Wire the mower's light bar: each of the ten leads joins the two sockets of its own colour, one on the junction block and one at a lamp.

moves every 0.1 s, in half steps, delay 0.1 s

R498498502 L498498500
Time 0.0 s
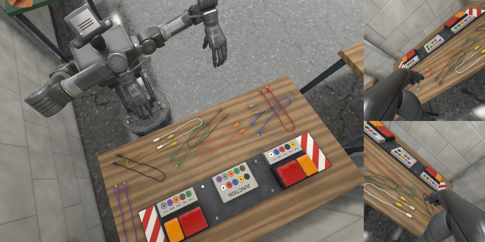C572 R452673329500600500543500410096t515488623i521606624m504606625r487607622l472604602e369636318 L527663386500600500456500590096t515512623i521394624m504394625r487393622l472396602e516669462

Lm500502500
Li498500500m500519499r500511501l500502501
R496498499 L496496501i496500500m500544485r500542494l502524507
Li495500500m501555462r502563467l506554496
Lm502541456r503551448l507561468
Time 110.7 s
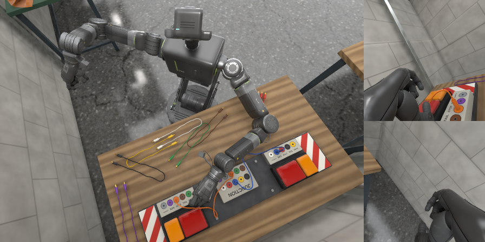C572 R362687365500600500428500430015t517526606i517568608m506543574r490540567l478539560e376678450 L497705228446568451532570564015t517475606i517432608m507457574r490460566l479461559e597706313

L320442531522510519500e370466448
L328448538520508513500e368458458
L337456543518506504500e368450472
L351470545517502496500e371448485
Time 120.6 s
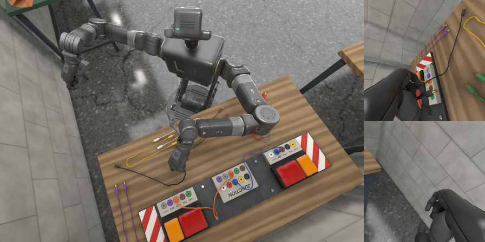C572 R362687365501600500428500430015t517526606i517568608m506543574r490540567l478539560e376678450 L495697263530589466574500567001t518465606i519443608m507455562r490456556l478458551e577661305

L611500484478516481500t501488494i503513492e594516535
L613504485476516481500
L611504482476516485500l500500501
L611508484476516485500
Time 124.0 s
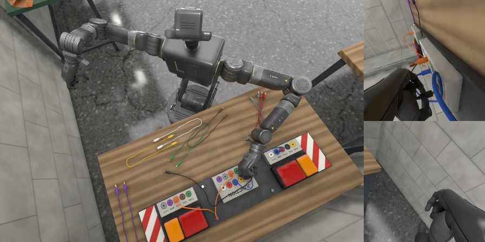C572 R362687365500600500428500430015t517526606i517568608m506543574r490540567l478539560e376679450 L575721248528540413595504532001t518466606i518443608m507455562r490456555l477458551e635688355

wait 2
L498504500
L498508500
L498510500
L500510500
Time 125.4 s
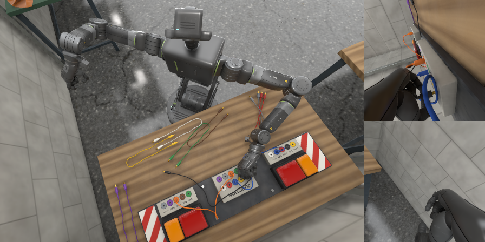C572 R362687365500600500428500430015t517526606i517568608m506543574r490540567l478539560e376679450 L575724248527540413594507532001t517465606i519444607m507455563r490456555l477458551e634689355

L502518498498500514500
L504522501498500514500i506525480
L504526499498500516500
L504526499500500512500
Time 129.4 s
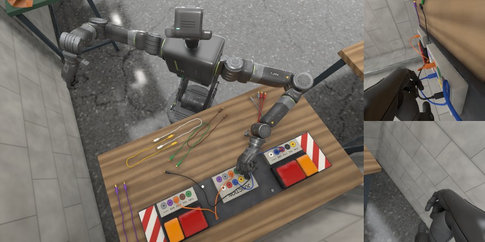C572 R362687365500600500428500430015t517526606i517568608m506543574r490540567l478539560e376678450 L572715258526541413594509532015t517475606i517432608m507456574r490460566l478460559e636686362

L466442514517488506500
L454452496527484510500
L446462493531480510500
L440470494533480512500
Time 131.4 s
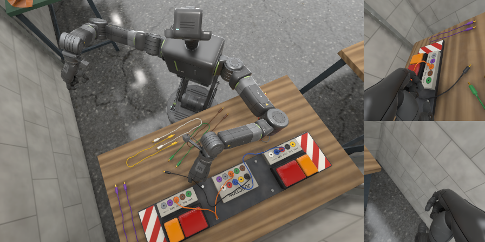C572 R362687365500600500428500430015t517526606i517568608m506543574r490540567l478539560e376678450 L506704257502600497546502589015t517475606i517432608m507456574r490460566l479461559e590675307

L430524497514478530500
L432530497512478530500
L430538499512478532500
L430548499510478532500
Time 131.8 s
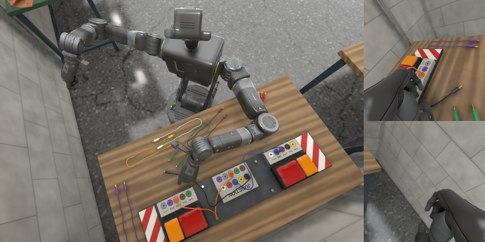C572 R362687365501600500428500430015t517526606i517568608m506543574r490540567l478539560e376679450 L488711256477597506529501596015t517475606i517432608m507456574r490460566l479461559e580680303

L432560499508478529500
L438574498505484521500
L448582499502492512500e462540495
L464582501
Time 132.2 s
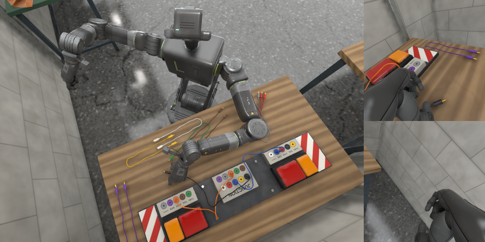C572 R362687365501600500428500430015t517526606i517568608m506543574r490540567l478539560e376679450 L475724256463593507518500598015t517475606i517432608m507456574r490460566l479461559e574687301

L482572502
L496544501
L502516500
hold
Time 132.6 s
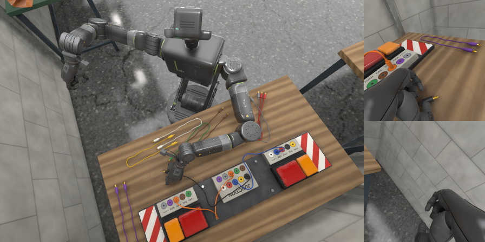C572 R362687365501600500428500430015t517526606i517568608m506543574r490540567l478539560e376678450 L471736256461592507517500598015t517475606i517432608m507456574r490460566l479461559e570694301

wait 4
L506496501
hold
L504498503
L502498502
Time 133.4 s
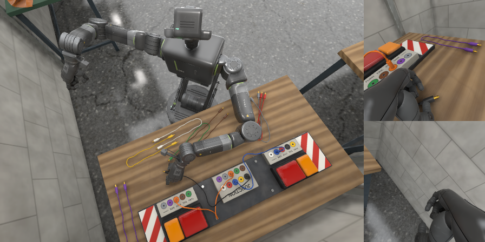C572 R362687365501600500428500430015t517526606i517568608m506543574r490540567l478539560e376678450 L471736256461592506517500598015t517475606i517432608m507456574r490460566l479461559e571694301

hold
hold
L502512502500504500500
L504526503500506500500
L504532503
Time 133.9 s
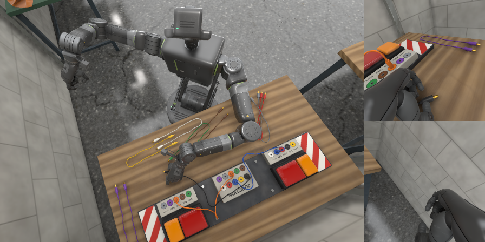C572 R362687365501600500428500430015t517526606i517568608m506543574r490540567l478539560e376678450 L471739256462592508520500598015t517475606i517432608m507456574r490460566l479461559e571695301

L502524500500502500500
L502518502
L502512502
L502504502
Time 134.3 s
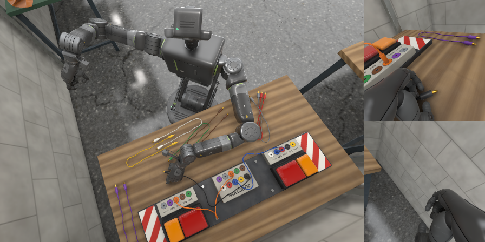C572 R362687365501600500428500430015t517526606i517568608m506543574r490540567l478539560e376678450 L471743256462592508521500598015t517475606i517432608m507456574r490460566l479461559e571697302

hold
L502502500
hold
Li500499500
Lt500495500i501505500
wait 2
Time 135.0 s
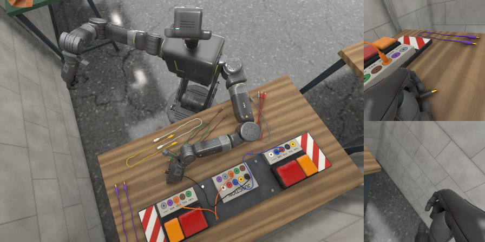C572 R362687365501600500428500430015t517526606i517568608m506543574r490540567l478539560e376678450 L471743256462592508521500598012t518473606i518435608m507456574r490460566l479461559e571698302

Li500505500
hold
Lt499498500i500505500
Lt500497500i501505500
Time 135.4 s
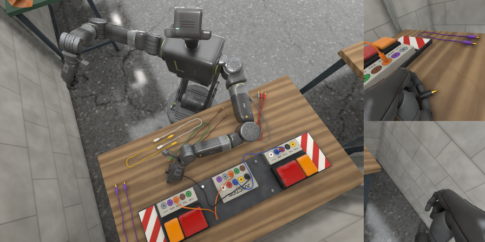C572 R362687365501600500428500430015t517526606i517568608m506543574r490540567l478539560e376678450 L471743256462592508521500598005t518469606i518441607m507456574r490460566l479461559e571698302

Lt500496501
Lt500496499i500504498
Lt501485492i502513491m500500498r500500498l500500498
Lt503476484i505522483m500500497r500500497
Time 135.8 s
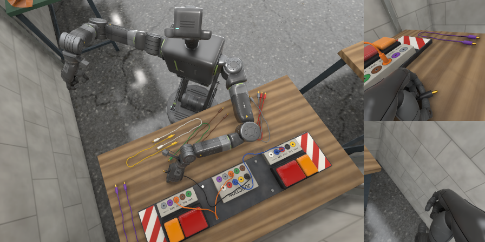C572 R362687365501600500428500430015t517526606i517568608m506543574r490540567l478539560e376678450 L471743256462592508521500598002t518467606i518443608m507456574r490460566l479461559e571698302

Lt504474482i505524481m500500497l501500497
Lt504474483i504525481m500500497r500500497
Lt504474482m500500497r500500497l501499498
Lm500500497r500500497l501500498
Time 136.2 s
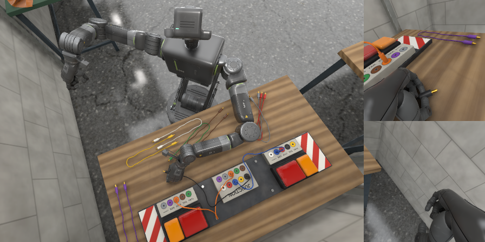C572 R362687365501600500428500430015t517526606i517568608m506543574r490540567l478539560e376678450 L471743256462592508521500598000t518465605i519443607m507456570r490460563l479461556e571698302

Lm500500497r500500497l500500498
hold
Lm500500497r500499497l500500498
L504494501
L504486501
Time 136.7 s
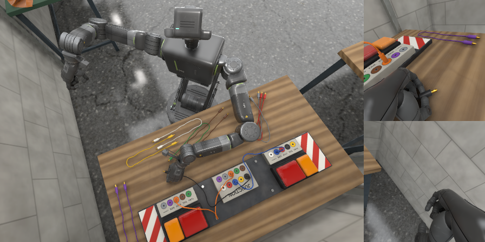C572 R362687365501600500428500430015t517526606i517568608m506543574r490540567l478539560e376678450 L471743256462592508521500598000t518464605i519443607m507456566r490460559l479461554e571698302

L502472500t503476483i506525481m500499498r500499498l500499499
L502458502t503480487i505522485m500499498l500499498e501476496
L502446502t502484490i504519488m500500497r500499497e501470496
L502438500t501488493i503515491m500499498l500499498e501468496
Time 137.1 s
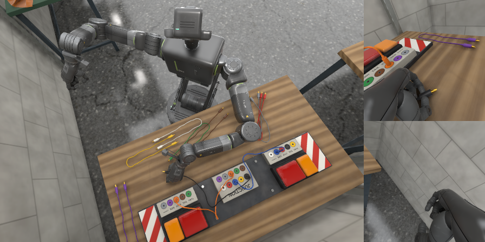C572 R362687365501600500428500430015t517526606i517568608m506543574r490540567l478539560e376678450 L472738256462592508520500598000t518464605i518443608m507455563r491459556l479460551e571693301

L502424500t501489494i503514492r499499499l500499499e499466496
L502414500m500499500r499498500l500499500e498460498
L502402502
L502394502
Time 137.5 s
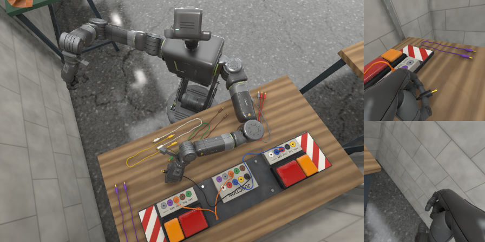C572 R362687365501600500428500430015t517526606i517568608m506543574r490540567l478539560e376678450 L471722256462592508521500598001t518465606i518443608m507455561r490457555l478458550e571685300

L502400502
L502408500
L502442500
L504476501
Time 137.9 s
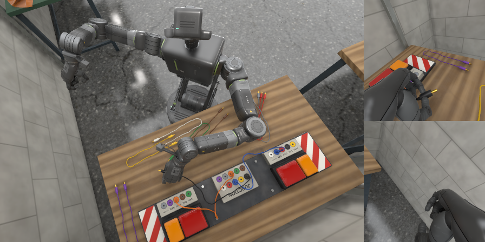C572 R362687365501600500428500430015t517526606i517568608m506543574r490540567l478539560e376678450 L471704256462592508521500598001t518465606i518443608m507454562r490457555l478458550e569679300

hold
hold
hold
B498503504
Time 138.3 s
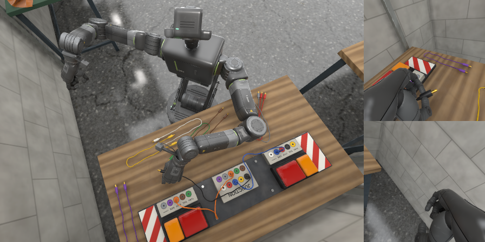C572 R362687365501600500428500430015t517526606i517568608m506543574r490540567l478539560e376678450 L471701256462592508521500598001t518465606i518443608m507454562r490457555l478458550e568678300

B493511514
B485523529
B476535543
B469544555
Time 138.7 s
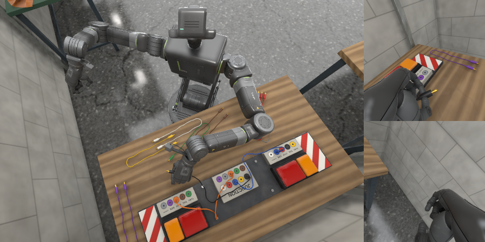C572 R375688356501600500434501425015t517526606i517568608m506543574r490540567l478539560e384678442 L492702256462592505513500599001t518465606i518443608m507454562r490457555l478458550e588678307

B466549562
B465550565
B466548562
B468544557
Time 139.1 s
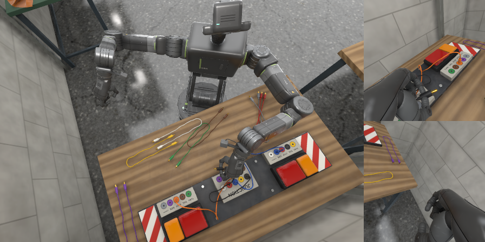C572 R410686340500600500447500415015t517526606i517568608m506543574r490540567l478539560e400678429 L542701260461592499497500600001t518465606i518443608m507454562r490457555l478458550e620678323

B474537548
B482526535
B490515519
Lt501487493i503515491m500500501
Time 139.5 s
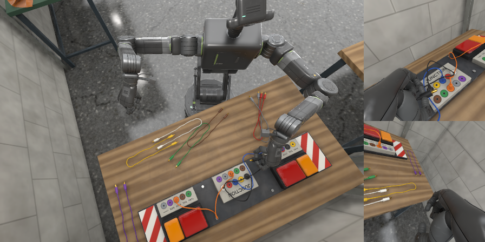C572 R438686332500600500458500409015t517526606i517568608m506543574r490540567l478539560e419678417 L579701270461592494484500599001t518465606i518443608m507454562r490457555l478458550e651678344

Lt502484491i504517489
Lt501488493i503514491
Lt501488494i503513492
hold
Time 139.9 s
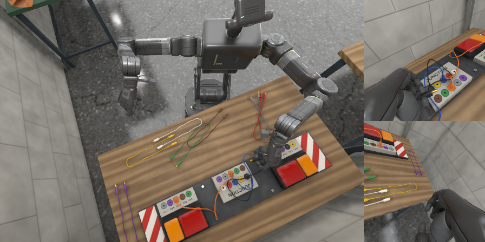C572 R436687331501600500458501409015t517526606i517568608m506543574r490540567l478539560e420678416 L577702269462592494484500599001t518465606i518443608m507454562r490457555l478458550e653678345

hold
hold
hold
L514480504501506492500
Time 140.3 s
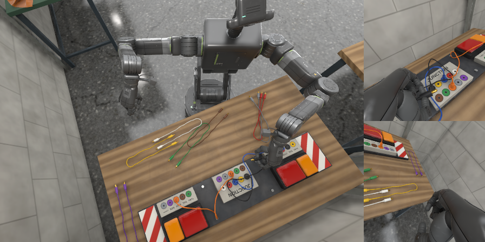C572 R437687332501600500458500409015t517526606i517568608m506543574r490540567l478539560e420678417 L578701270462592494484500599001t518466606i518443608m507454562r490457555l478458550e653678345

L527462508502512486500
L533460510501518478500t501486493i503515491
L531476510502522472500t501488494i503513492
L531484510500524470500
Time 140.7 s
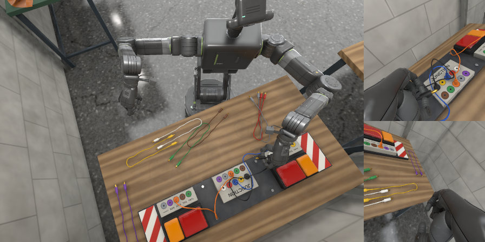C572 R437687332501600500458500409015t517526606i517568608m506543574r490540567l478539560e420678417 L584696271475597499496500600001t518465606i519443608m507454562r490457555l478458550e653673346

L531488510500524470500
L533488512498524469500
R504496503 L533492512496524469500
L535492513494524469500
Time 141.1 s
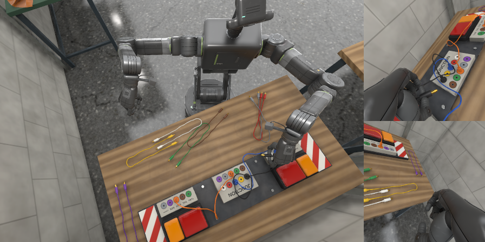C572 R437687332501600500458500409015t517526606i517568608m506543574r490540567l478539560e420678417 L591694273497600500513500599001t518465606i518443608m507454562r490457555l478458550e654670347

L535494513494526469500
L535496513494524471500
L535498513492524471500e518486515
L534500515490524470500
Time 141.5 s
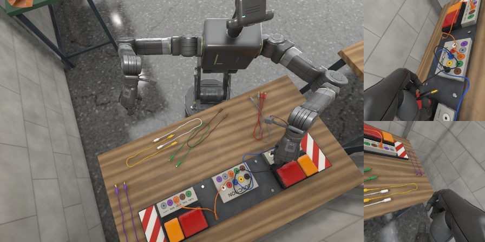C572 R437687332501600500458500409015t517526606i517568608m506543574r490540567l478539560e420678417 L599693275518598494531500595001t518466606i518443608m507454562r490457555l478458550e657668349

L536500515488524472500
L536504517488524472500
L538504515486524472500
L536506515485524474500
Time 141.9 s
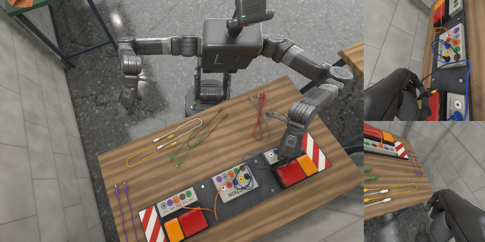C572 R437687332501600500458500409015t517526606i517568608m506543574r490540567l478539560e420678417 L607694278536591481547500588001t518466606i518443608m507454562r490457555l478458550e663668353

L536506515485524476500
L536510517483526476500
L536510517481524475500
L538512517481524477500
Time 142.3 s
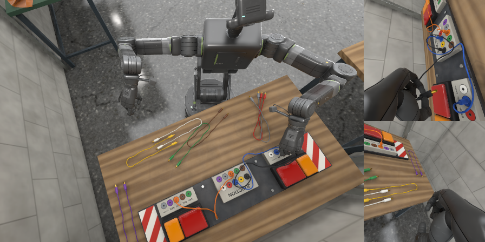C572 R437687332501600500458500409015t517526606i517568608m506543574r490540567l478539560e420678417 L614696280547580463562500578001t518466606i518443608m507454562r490457555l478458550e671670360

L538514517481524477500
L538518517479524477500
L538518515479524479500
L538520515476524481500
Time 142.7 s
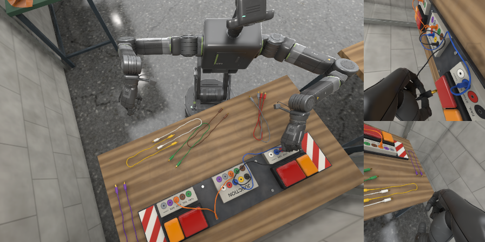C572 R437687332501600500458500409015t517526606i517568608m506543574r490540567l478539560e420678417 L621698282550567446573500568001t517466606i518443608m507454562r490457555l478458550e677674367

L538524515476524483500
L538528515474526482500
L539532513474526484500
L537540513476524487500
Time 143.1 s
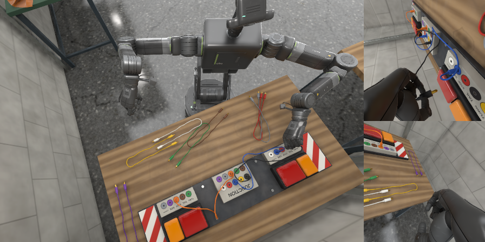C572 R437687332501600500458500409015t517526606i517568608m506543574r490540567l478539560e420678417 L628703284547549427584500554001t517466606i518443608m507454562r490457555l478458550e686680379

L533548512477520489500
L523554511485512492500
L515554508
L508532503
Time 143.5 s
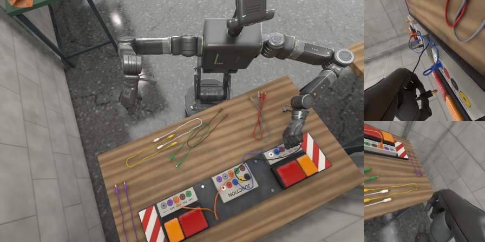C572 R437687332501600500458500409015t517526606i517568608m506543574r490540567l478539560e420678417 L634713286540536416590500543001t517466606i519443608m507454562r490457555l478458550e691685391

L504512501
L500498500
hold
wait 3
L498498500
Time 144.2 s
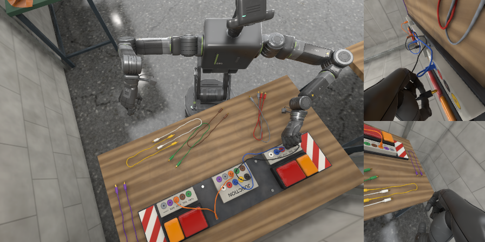C572 R437687332501600500458500409015t517526606i517568608m506543574r490540567l478539560e420678417 L634716286541536416590500544001t517466606i519443608m507454562r490457555l478458550e691686391

hold
hold
hold
L502508500496500501500
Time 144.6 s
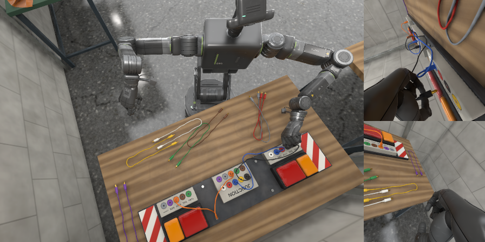C572 R437687332501600500458500409015t517526606i517568608m506543574r490540567l478539560e420678417 L634716286541536416590500544001t517466606i519443608m507454562r490457555l478458550e691686391

L502516502490500501500
L504522503488500500500
L501518504490500501500
L502514502494500501500
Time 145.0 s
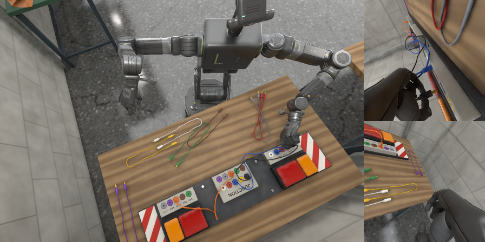C572 R437687332501600500458500409015t517526606i517568608m506543574r490540567l478539560e420678417 L634720286540530414590504543001t517466606i519443608m507454562r490457555l478458550e691689392

L500508502
Lt502486493i503514492
hold
hold
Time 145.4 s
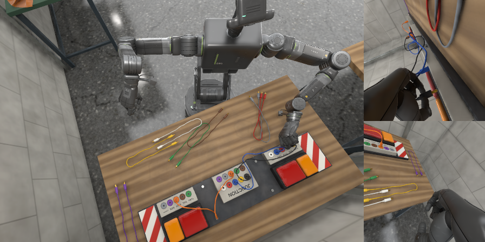C572 R437687332501600500458500409015t517526606i517568608m506543574r490540567l478539560e420678417 L634721286540529413590504543001t518465606i518443608m507454562r490457555l478458550e691690392

L500504500
L500508500
L500512502
L500510502
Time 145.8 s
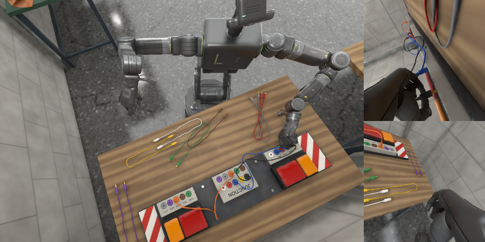C572 R437687332501600500458500409015t517526606i517568608m506543574r490540567l478539560e420678417 L634722286540529413590504543001t517466606i518443608m507454562r490457555l478458550e691690391

hold
L502504502t503483491i504517490
Lt503480488i504519487
Lt504478486i505522485
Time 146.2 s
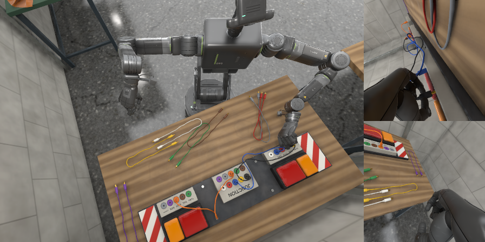C572 R437687332501600500458500409015t517526606i517568608m506543574r490540567l478539560e420678417 L634723286540529413590505543001t517465606i518443608m507454562r490457555l478458550e691690391

Lt505475484i506524482
L502506500499500504500t505472480i506527478
L504514499497500508500
L504518499496500514500t506472479
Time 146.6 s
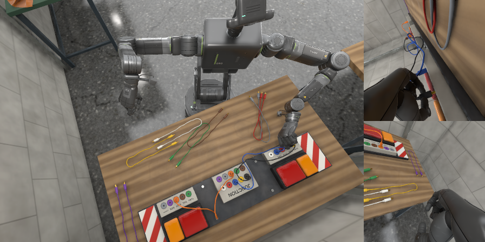C572 R437687332501600500458500409015t517526606i517568608m506543574r490540567l478539560e420678417 L634723286540529413590507543001t516465606i519443608m507454562r490457555l478458550e691691392

L504524501498500516500t506472479i507527477e500506502
L504524501498500516500e500502500
L502528500498500514500e500508500
L502530498498500512500
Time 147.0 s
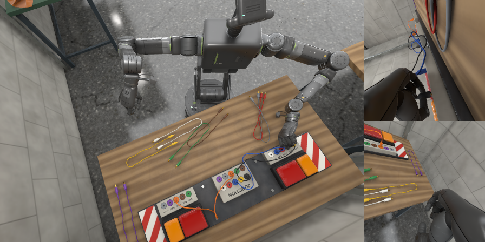C572 R437687332501600500458500409015t517526606i517568608m506543574r490540567l478539560e420678417 L634725286537530412589517543000t513464606i518443608m507454562r490457555l478458550e691691392

hold
L502524498504502503500
L502524498506502501500
L504524499508502503500
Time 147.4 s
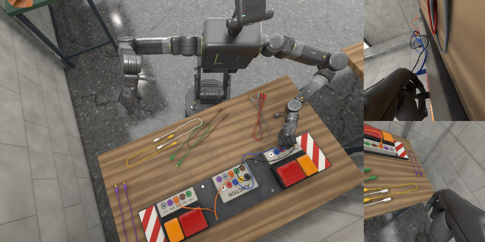C572 R437687332501600500458500409015t517526606i517568608m506543574r490540567l478539560e420678416 L634725286535530411588521542000t511463605i518443608m507454562r490457555l478458550e691692392

L504524501508500503500
L502518500508500497500
L502512500508500487500
L500504500505500478500
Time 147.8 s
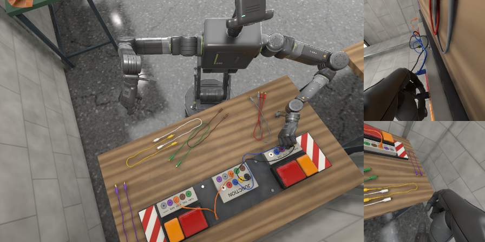C572 R437687332501600500458500409015t517526606i517568608m506543574r490540567l478539560e420678416 L634726286535533412589519542000t511463605i518443608m507454562r490457555l478458550e691692393

L500496500503498474500
L500494500503498480500
L502496500502500488500
L502500500498500498500
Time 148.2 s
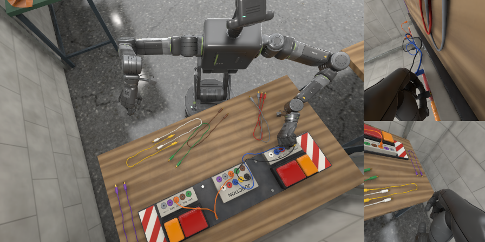C572 R437687332500600500458500409015t517526606i517568608m506543574r490540567l478539560e420678416 L634725286540530413590505543000t514463605i518443608m507454562r490457555l478458550e691690391

L502508500497500508500t507476483i506526481
L502512500497500510500t507478485i506525483
Lt507475482i506527480
Lt508473480i507528477
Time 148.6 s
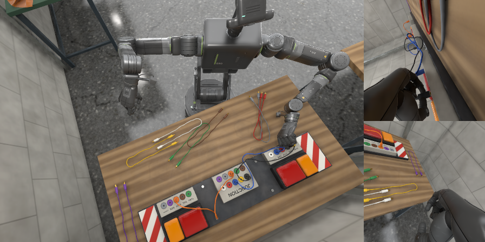C572 R437687332501600500458500409015t517526606i517568608m506543574r490540567l478539560e420678416 L634725286539529412590509543000t513464605i518443608m507454562r490457555l478458550e691691391

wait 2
Lt508476483i506526480m500501501r500500501l500500501
L502510500502500500500t506487494i503514490m500501505r500501502
Lt505501501i500498498m499500507r500503506l501502505
Lt505508501i499492499m499501510r500502509l501503508
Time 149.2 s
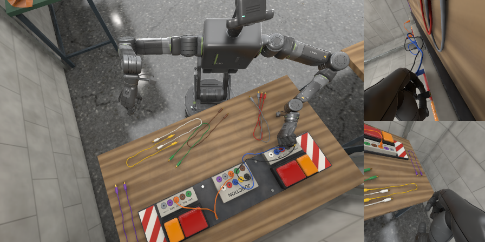C572 R437687332501600500458500409015t517526606i517568608m506543574r490540567l478539560e420678416 L634725286539529413590510543000t513464606i519442608m507456565r490458557l478458551e691691392

Lt505509501i499491499
L500502498t503508501i499492501m500501504r500500504
Lt500503500i499498500m500500502r500500502
Lt499500500
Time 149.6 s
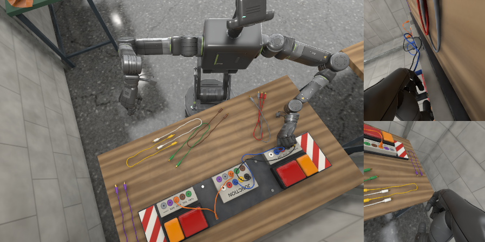C572 R437687332501600500458500409015t517526606i517568608m506543574r490540567l478539560e420678416 L634727286539530413590509543013t518473607i517433608m506457574r490460565l478461559e691691391

L502494500504500499500i500502500
L502484498514500498500
L502474498521500497500t500499500
L502472498521500497500
